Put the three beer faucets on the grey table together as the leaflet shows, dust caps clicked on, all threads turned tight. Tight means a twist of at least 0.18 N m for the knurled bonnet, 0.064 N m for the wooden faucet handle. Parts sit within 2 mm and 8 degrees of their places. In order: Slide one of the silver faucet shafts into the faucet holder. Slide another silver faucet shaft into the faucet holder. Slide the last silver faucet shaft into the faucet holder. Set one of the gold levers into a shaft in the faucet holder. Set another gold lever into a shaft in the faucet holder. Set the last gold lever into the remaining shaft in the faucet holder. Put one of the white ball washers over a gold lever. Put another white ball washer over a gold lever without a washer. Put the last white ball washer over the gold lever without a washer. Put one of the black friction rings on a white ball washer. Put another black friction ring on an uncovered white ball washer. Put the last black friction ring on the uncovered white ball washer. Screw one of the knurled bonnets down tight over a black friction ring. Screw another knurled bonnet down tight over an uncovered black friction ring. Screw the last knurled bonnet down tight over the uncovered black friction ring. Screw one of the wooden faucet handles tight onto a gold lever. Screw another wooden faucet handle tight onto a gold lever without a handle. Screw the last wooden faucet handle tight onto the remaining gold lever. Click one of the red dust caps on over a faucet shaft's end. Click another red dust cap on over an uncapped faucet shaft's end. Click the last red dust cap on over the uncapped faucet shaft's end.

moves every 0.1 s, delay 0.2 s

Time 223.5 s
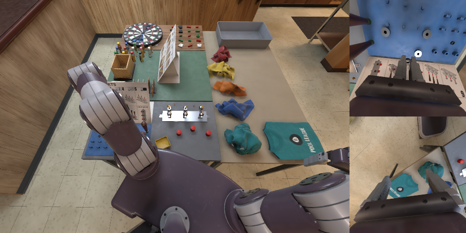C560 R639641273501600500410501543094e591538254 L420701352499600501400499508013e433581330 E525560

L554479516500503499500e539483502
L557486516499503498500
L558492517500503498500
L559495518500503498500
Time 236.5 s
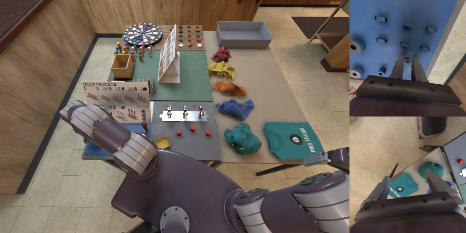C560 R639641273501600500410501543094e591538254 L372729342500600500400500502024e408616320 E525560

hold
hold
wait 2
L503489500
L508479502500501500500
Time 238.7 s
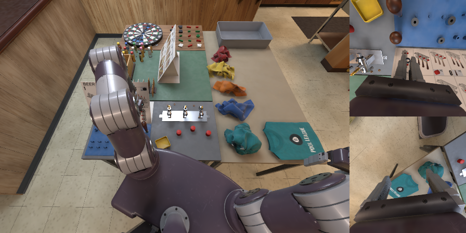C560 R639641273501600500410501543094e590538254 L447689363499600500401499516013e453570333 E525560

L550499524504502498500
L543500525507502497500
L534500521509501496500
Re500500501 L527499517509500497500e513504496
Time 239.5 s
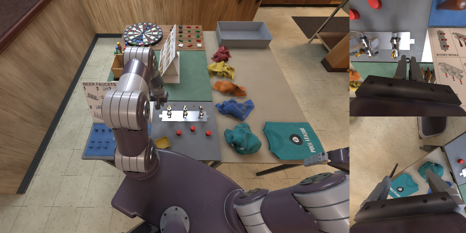C560 R639641273501600500410501543094e590538254 L479689380503599514402500520013e474572337 E525560

L500499500
hold
hold
hold
L498500499
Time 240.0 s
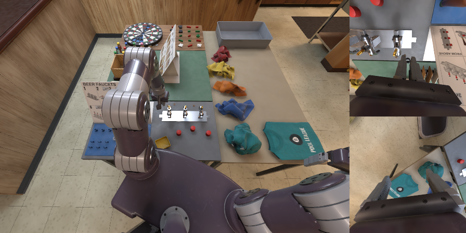C560 R639641273501600500410501543094e590538253 L480689381504599515402501520013e475572337 E525560

hold
hold
L499499499
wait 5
L509501499
L518503499501500500500
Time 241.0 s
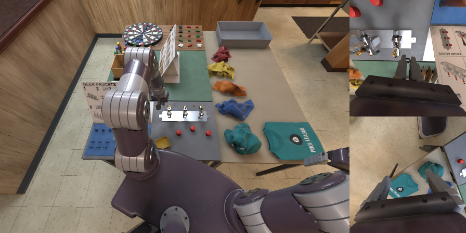C560 R639641273501600500410501543094e590538254 L480689380504599515402501520013e475572337 E525560

L522504499
L522504499
L515505499
L507506499
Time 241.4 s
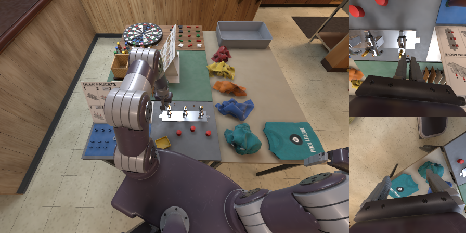C560 R639641273501600500410501543094e590538254 L486690380503599516402500519013e479573337 E525560

L501504500
hold
hold
hold
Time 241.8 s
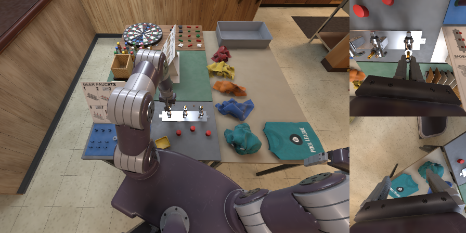C560 R639641273501600500410501543094e590538253 L491693380503599516402500520013e482575338 E525560

hold
L500502498
L500504498500500501500
L499505499
L499505499
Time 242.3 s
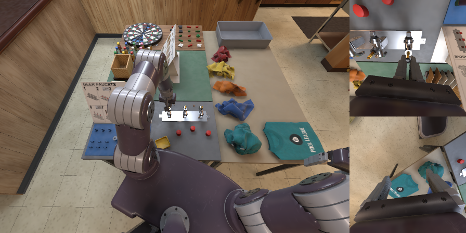C560 R639641273501600500410501543094e590538254 L491693380503599516402500520013e482576338 E525560

L499504498
L499504498
L499505499
L499505500499500500500
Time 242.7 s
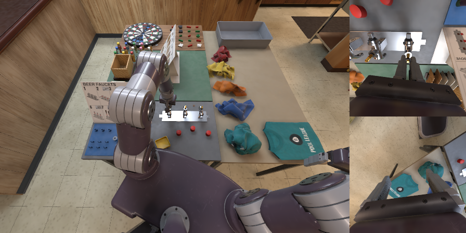C560 R639641273501600500410501543094e590538253 L491696380502599516402499520013e482577338 E525560

L499504500
L499504499497500500500
L500503500495500501500
L500503500493500501500
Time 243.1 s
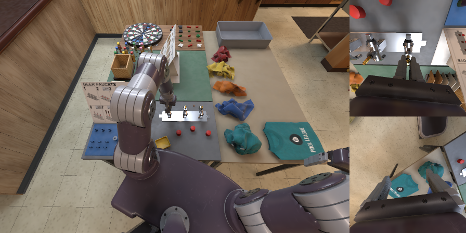C560 R639641273501600500410501543094e590538254 L491698380502599515402499520013e483580340 E525560

L499504499492500501500
L499505499492500501500
L499505499495500501500
L499505499
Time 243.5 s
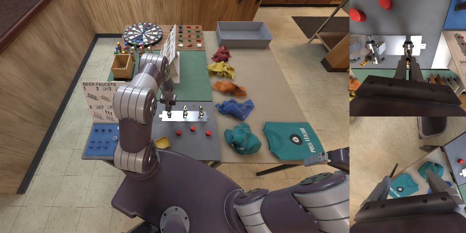C560 R639641273501600500410501543094e590538253 L491700380501600505402500520013e483583343 E525560

L500504499
L499499499
hold
hold
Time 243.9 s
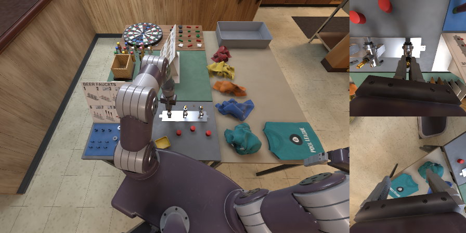C560 R639641273501600500410501543094e590538254 L491702380500600500402500520013e483585344 E525560

L500499499
hold
hold
L500499499500500500513
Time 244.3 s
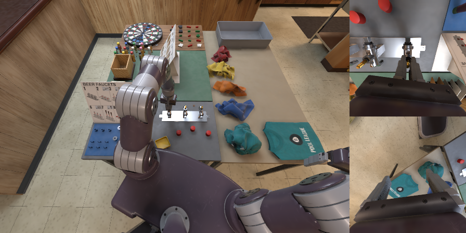C560 R639641273501600500410501543094e590538253 L491702380500600500402500520013e483585344 E525560

hold
hold
hold
hold
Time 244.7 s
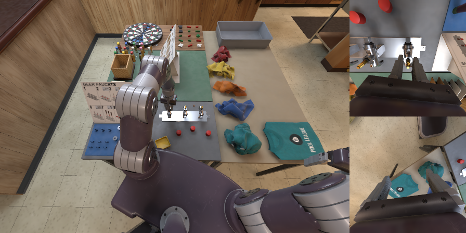C560 R639641273501600500410501543094e590538253 L491702380500600500402500520026e483585344 E525560

hold
L499488496
L498477493500500500524
L493471491
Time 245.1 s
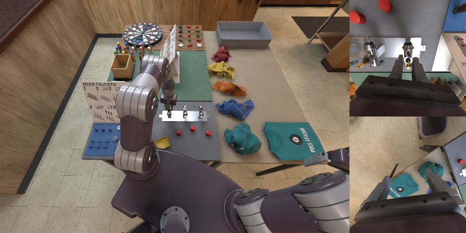C560 R639641273501600500410501543094e590538253 L491701380500600500402500520026e483585344 E525560

L484471487500499500500
L467481484500498500500
L451494483499497500500
L443501482499497500500
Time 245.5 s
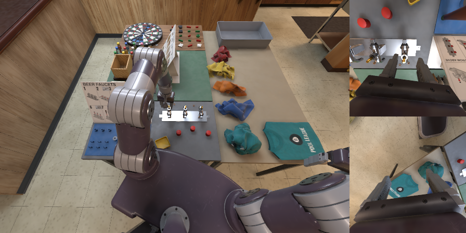C560 R639641273501600500410501543094e590538254 L486689376500600501402500519050e481574339 E525560

L440502481499497500500
L441502483500497501500
L441503483500497501500
L441505485500497501500
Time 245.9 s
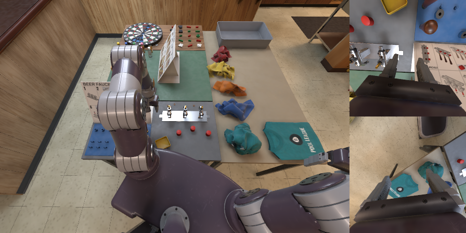C560 R639641273501600500410501543094e591538253 L462690368501600500401501514050e467570336 E525560

L441508486499496501500
L443515488499496502500
L445523488500497502500
L449530489500497501500
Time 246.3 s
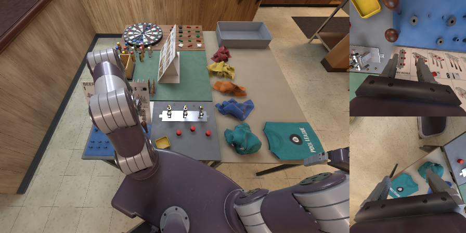C560 R639641273501600500410501543094e590538254 L437693363501600500400501509050e450572334 E525560

L454533490500497501500
L460531490500497502500
L466527491500497502500
L473522493
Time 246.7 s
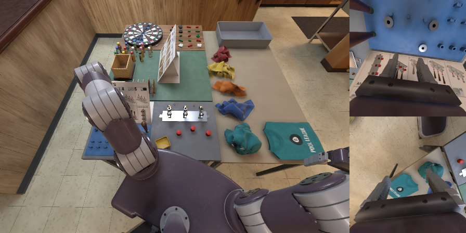C560 R639641273501600500410501543094e591538254 L417706359501600500400501505050e435584334 E525560

L479516495501499501500
L486510497
L492506497500499501500
hold
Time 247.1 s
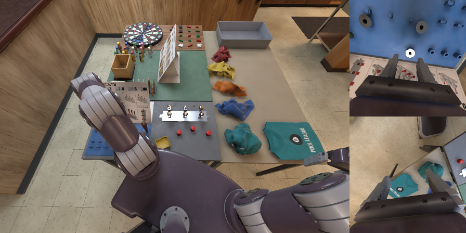C560 R639641273501600500410501543094e591538254 L406715356501600500400501503050e427594333 E525560

hold
hold
hold
hold
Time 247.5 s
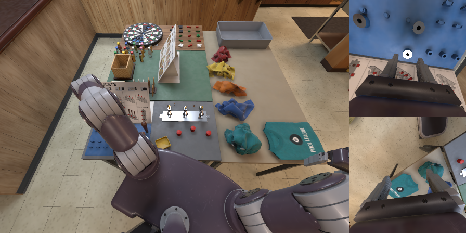C560 R639641273501600500410501543094e591538254 L405716356500600500400500502050e425596332 E525560

hold
L501499500
hold
hold
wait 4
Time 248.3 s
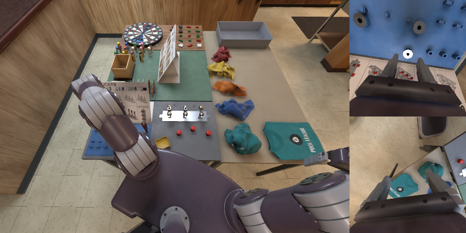C560 R639641273501600500410501543094e591538254 L405716356500600500400500502050e426596333 E525560

L500509498500500500491
L500519498
L500523499
L500522499
L500517498
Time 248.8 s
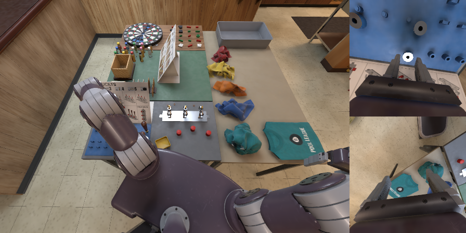C560 R639641273501600500410501543094e591538254 L405721356500600499400500502041e425600333 E525560

L500510498501500500500
hold
L500500499
hold
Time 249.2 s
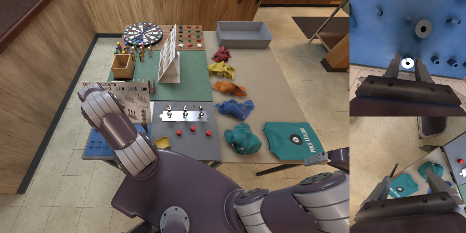C560 R639641273501600500410501543094e591538254 L405728356500600500400500502041e424607333 E525560

L500499499500500500483
hold
hold
hold
hold
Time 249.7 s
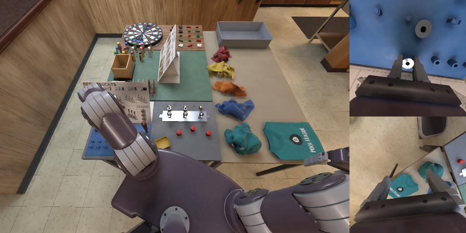C560 R639641273501600500410501543094e591538254 L405728356500600500400500502029e424607333 E525560

hold
L502488499
L504477500
L513469502
L524465504
L534460506500501499500
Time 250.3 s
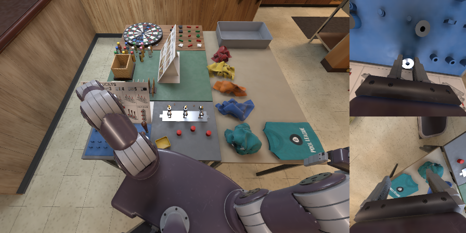C560 R639641273501600500410501543094e591538253 L406723356500600500400500502029e425603333 E525560

L540457507
L543456507
L544458508499501499500
L548465508
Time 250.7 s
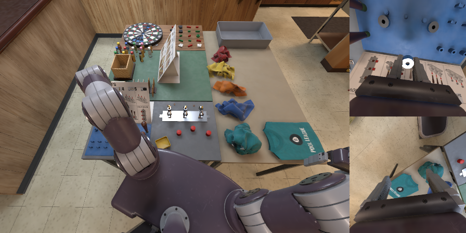C560 R639641273501600500410501543094e591538254 L419707358499600501400499503029e435585334 E525560

L553473509500501499500
L557483510
L560491511500501498500
L561496511
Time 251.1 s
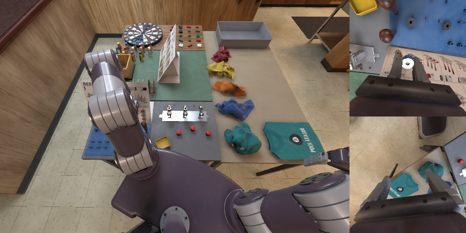C560 R639641273501600500410501543094e591538254 L440691362499600500400499504029e451571334 E525560

L561498512
L561499511
L561499511500501498500
L561500511
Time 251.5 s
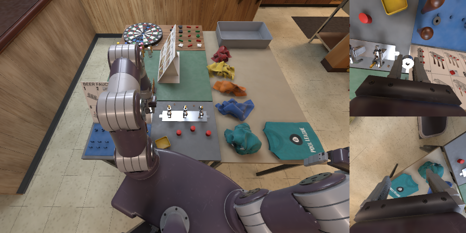C560 R639641273501600500410501543094e590538254 L466689367499600500400499505029e468569336 E525560

L562500511500501499500
L561500511501501499500
L561501511
L559501510500501498500
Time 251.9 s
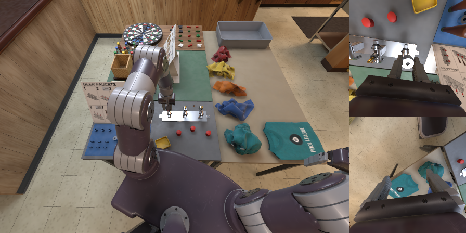C560 R639641273501600500410501543094e590538254 L492689372499600499400499506029e484572338 E525560

L555500510
L548499509
L540500507501501499500
L531500505
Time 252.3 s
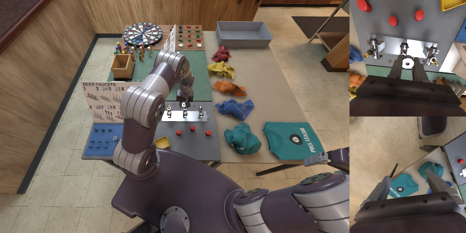C560 R639641273501600500410501543094e590538253 L517690377499600499400499507029e498578338 E525560

L522499504
L512499503
L505499501
hold
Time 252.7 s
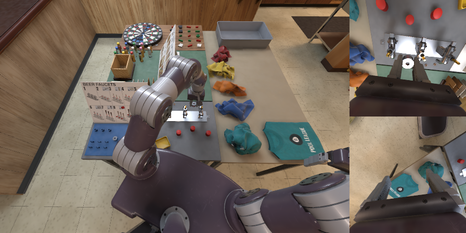C560 R639641273501600500410501543094e590538253 L531690380499600500400499507029e506583338 E525560

hold
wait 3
L498500500
L497500500
hold
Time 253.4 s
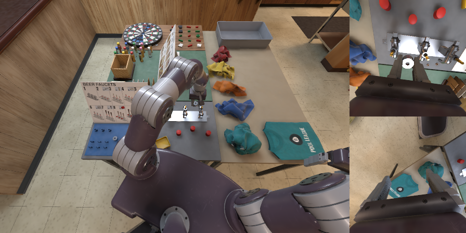C560 R639641273501600500410501543094e590538253 L533690380500600500400500508029e506583338 E525560

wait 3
L499499499
hold
hold
L508500499
L517501498
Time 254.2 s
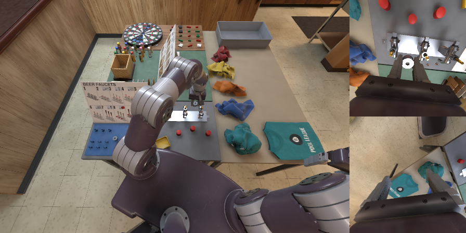C560 R639641273501600500410501543094e590538253 L532690380500600500400500508029e506583338 E525560

L522501498
L524502498
L518506499500500499500
L511510499
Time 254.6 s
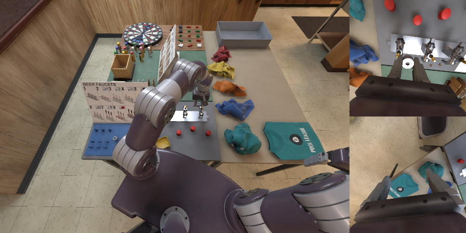C560 R639641273501600500410501543094e590538253 L539691379499600500400499507029e510586338 E525560

L504510500
L500507500
L499504499
hold
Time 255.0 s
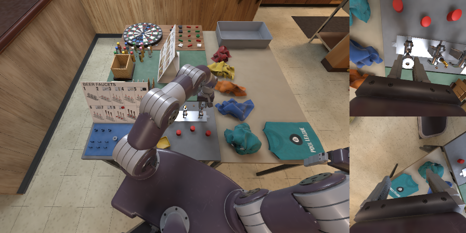C560 R639641273501600500410501543094e590538253 L545695379500600500400500507029e513591338 E525560

hold
hold
L498500500
L498502500
L498504499
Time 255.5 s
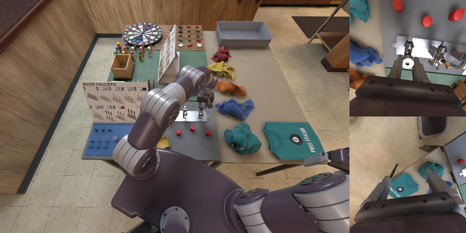C560 R639641273501600500410501543094e590538253 L545696379500600500400500507029e513592338 E525560

L499505499
L499505499
L499504499
L498504499
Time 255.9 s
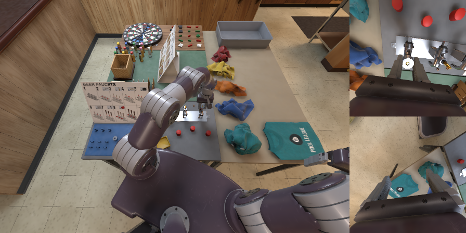C560 R639641273501600500410501543094e590538253 L545698379500600500400500507029e514594338 E525560

L498505500
L499505500
L499505499
L499504499
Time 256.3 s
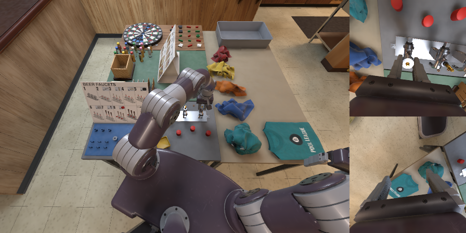C560 R639641273501600500410501543094e590538253 L545700379500600500400500507029e514596339 E525560

L499504499
L499504499
hold
hold
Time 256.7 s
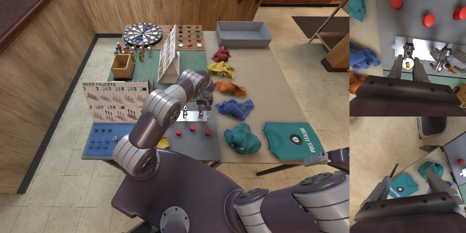C560 R639641273501600500410501543094e590538253 L545703379500600500400500507029e514597339 E525560

L499501499500523500500
L499501499500545500500
L499501499500553500500
L499501499500553500500
